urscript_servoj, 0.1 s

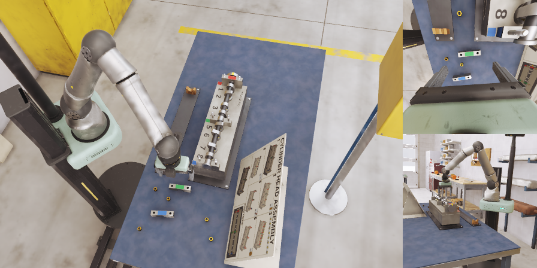R joints 36 27 -38 114 23 46 46, 213 -422 138, 0 0 -100, 72 -69 0, 108. Torso joints 575. Base. Camera 64 -971 1347, 23 46 -86, 83 -55 -7
servoj([0.6327, 0.4756, -0.6715, 1.9891, 0.4029, 0.8086, 0.8027])
rq_move(6)
set_torso([0.575])
set_base([0.000, 0.000, 0.0000])

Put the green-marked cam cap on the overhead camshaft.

servoj([0.6841, 0.5548, -0.6109, 2.0205, 0.4793, 0.7045, 0.7404])
set_base([0.000, 0.000, -0.0004])
